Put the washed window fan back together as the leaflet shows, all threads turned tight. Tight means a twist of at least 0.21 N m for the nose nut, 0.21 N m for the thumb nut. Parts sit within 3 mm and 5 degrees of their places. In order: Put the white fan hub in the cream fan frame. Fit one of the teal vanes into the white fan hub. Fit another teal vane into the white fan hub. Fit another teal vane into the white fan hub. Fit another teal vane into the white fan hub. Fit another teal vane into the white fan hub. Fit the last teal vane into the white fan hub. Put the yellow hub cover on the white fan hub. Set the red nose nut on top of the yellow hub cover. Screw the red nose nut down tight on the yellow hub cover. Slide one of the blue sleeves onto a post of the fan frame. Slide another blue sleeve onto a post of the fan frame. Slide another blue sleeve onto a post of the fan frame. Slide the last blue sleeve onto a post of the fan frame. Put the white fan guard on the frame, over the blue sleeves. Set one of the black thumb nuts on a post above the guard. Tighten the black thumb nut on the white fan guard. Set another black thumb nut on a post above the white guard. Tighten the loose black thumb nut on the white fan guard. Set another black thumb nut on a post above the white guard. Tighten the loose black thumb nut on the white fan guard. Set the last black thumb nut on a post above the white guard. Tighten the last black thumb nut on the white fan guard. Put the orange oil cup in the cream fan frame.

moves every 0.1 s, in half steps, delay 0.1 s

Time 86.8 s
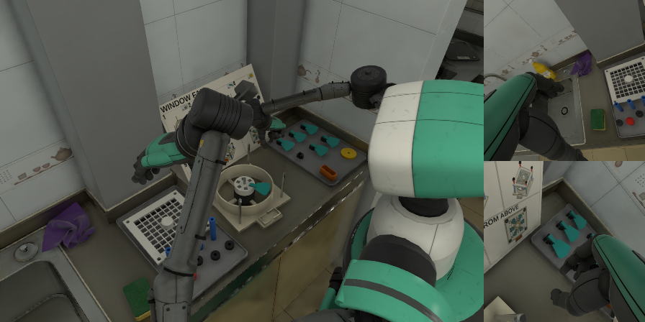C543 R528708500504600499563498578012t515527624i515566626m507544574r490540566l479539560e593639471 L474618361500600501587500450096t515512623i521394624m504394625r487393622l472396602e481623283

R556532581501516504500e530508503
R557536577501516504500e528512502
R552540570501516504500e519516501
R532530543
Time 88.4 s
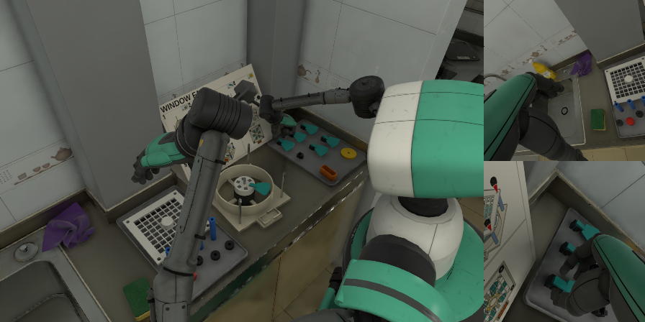C543 R540726524501600499574500567012t515527624i515566626m507544574r490540566l479539560e591647470 L474618361500600501587500450096t515512623i521394624m504394625r487393622l472396602e481623283

R500502500
hold
Rt500505500i500493500
hold
Rt500505500i501493499
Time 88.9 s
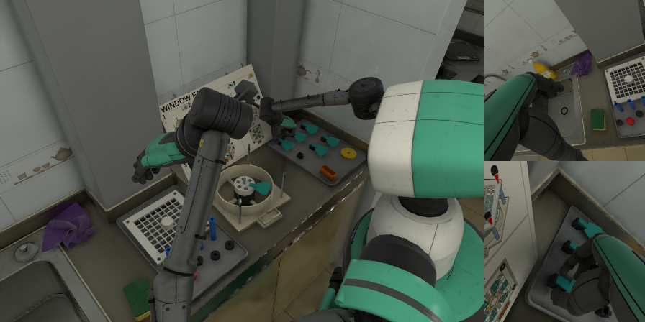C543 R540727524500600500574500567009t515530624i515563626m507544574r490540566l479539560e591647470 L474618361500600501587500450096t515512623i521394624m504394625r487393622l472396602e481623283

Rt500504500i500497499
Rt500502500
Rt501503499i501494499
Rt501506498i502490498m500500497r500500497l500501498
Rl501500497
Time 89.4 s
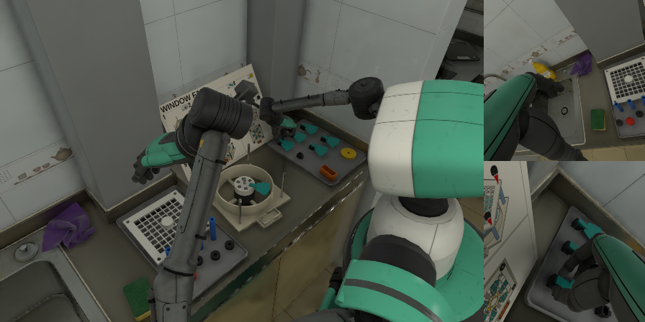C543 R540727524500600500574500567004t515533624i516560626m507544574r490540566l479539560e591647470 L474618361500600501587500450096t515512623i521394624m504394625r487393622l472396602e481623283

Rt500507498m500500497r500500497l501500497
Rm500500497r500500497l501500498
Rm500500497l500500498
Rm500500497r500500497l500500498
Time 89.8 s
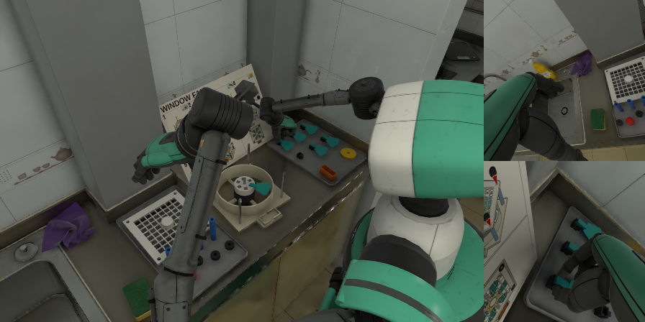C543 R540727524500600500574500567002t515534624i516558626m507544569r490540562l479539556e591647470 L474618361500600501587500450096t515512623i521394624m504394625r487393622l472396602e481623283

hold
R498488501t501506498m500500498r499501498l500501499
R498466501
R496454493500492500500
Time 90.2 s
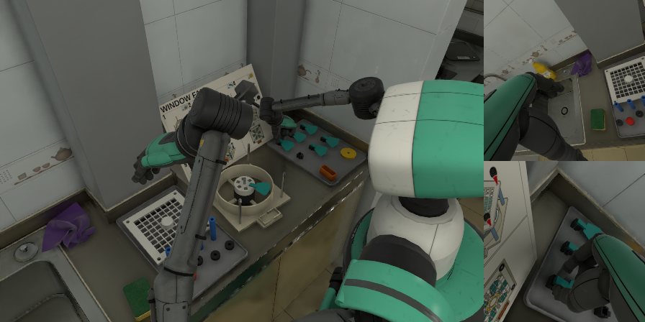C543 R540726524500600500574500567002t515534624i516558626m507544567r490541559l479539554e591646470 L474618361500600501587500450096t515512623i521394624m504394625r487393622l472396602e481623283

R491458478500478500500t501508498i501491497m500500498r500501498l500501498
R481464458499468498500
R471464440498464499500e528476504
R468466435498462499500m500501498r500501498l500501499e520478502
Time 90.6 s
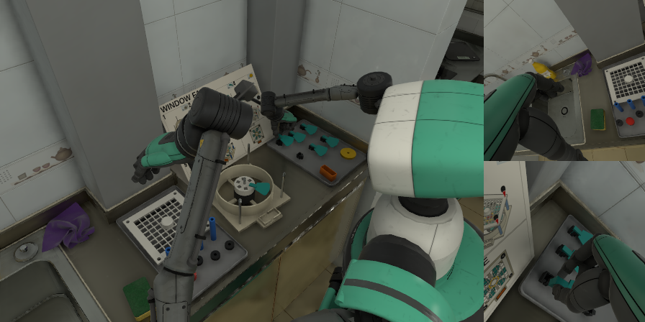C543 R537717517501600500562500579002t515534624i516557626m507544565r490542557l478541552e598641472 L474617361500600501587500450096t515512623i521394624m504394625r487393622l472396602e481623283

R474472443498462499500
R477476451499462498500
R476478449499464498500
R473478444499464498500
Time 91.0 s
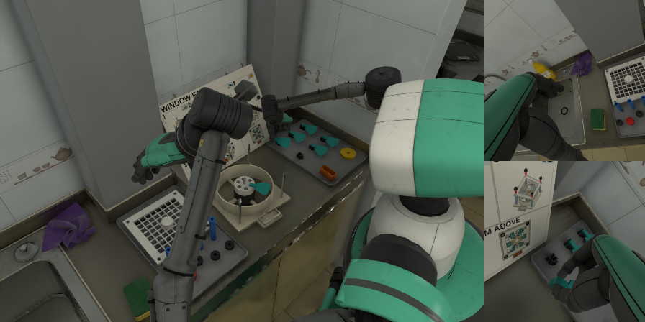C543 R531711505503600499537500593002t515534624i516557626m507545563r490543556l478542551e602639472 L474618361500600501587500450096t515512623i521394624m504394625r487393622l472396602e481623283

R472480442498462499500
R472482442498462499500
R474484441499464498500e498490501
R475488445499464498500
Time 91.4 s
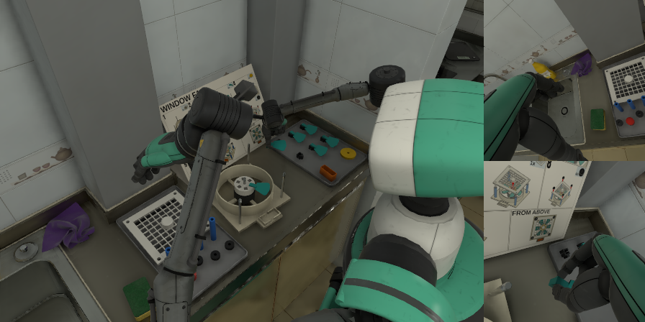C543 R525707495504600499514500599002t515534624i516557626m507545563r490543556l478542551e603638472 L474618361500600501587500450096t515512623i521394624m504394625r487393622l472396602e481623283

R476492449499462498500
R476492447499462498500
R471492440500464500500
R469492432500464500500
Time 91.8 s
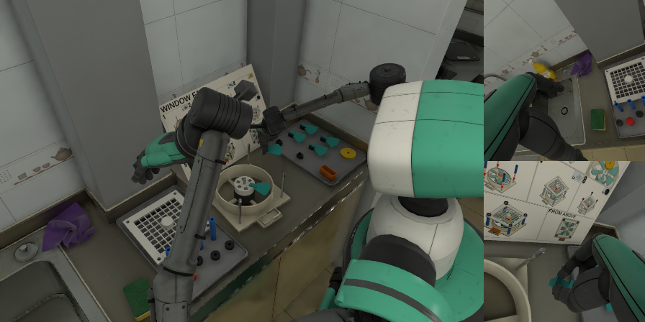C543 R519705482506600501483500599002t515534624i516557626m507545563r490543556l478542551e602637472 L474617361500600501587500450096t515512623i521394624m504394625r487393622l472396602e481623283

R469494432499462498500e483494499
R467496433499462498500e479492498
R467496433501464498500e472492498
R474506441502464499500
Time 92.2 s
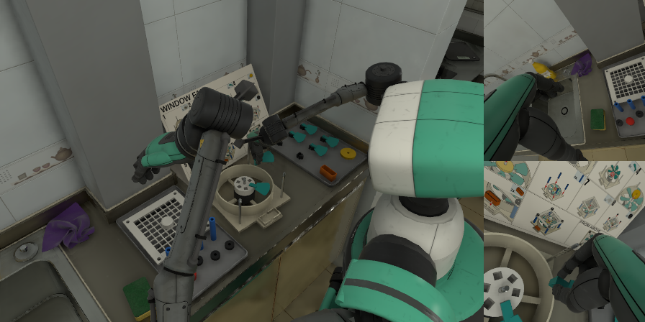C543 R512704467507600503457500590002t515534624i516557626m507545563r490543556l478542551e597636472 L474617361500600501587500450096t515512623i521394624m504394625r487393622l472396602e481623283

R485518463500462500500
R493528483500470500500
R500534494
R501526498t502508498l500500499
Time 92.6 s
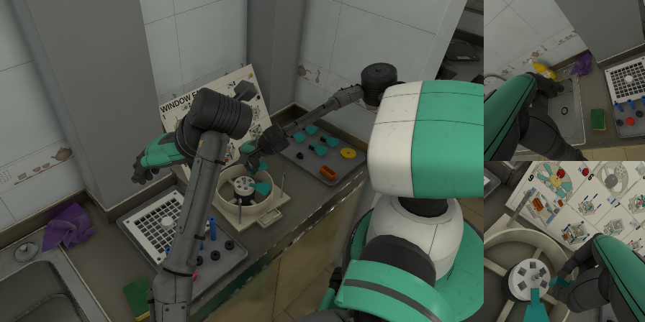C543 R509709461507600506437500578002t515534624i516557626m507545563r490543556l478542551e597638472 L474617361500600501587500450096t515512623i521394624m504394625r487393622l472396602e481623283

R500512500498500501500
hold
hold
hold
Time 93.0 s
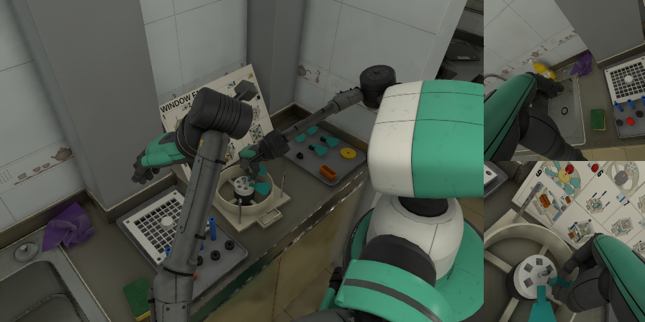C543 R509711460507600505437500578002t516534624i516557626m507545563r490543556l478542551e597638472 L474618361500600501587500450096t515512623i521394624m504394625r487393622l472396602e481623283

hold
R499502502507500504500
R499506504511500507500
R501508502508500506500
R500510500
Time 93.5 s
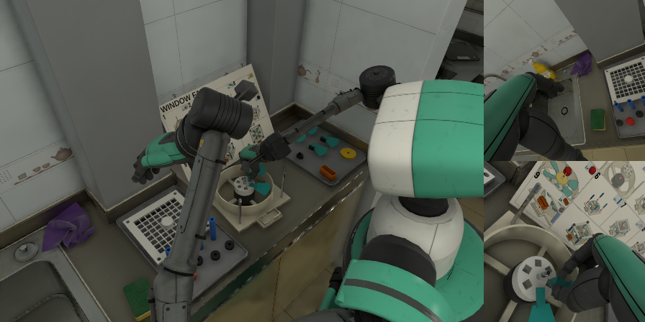C543 R509712461504600509437496578002t516534624i516557626m507545563r490543556l478542551e597639472 L474618361500600501587500450096t515512623i521394624m504394625r487393622l472396602e481623283

R500512500
R500514500
R500510500
hold
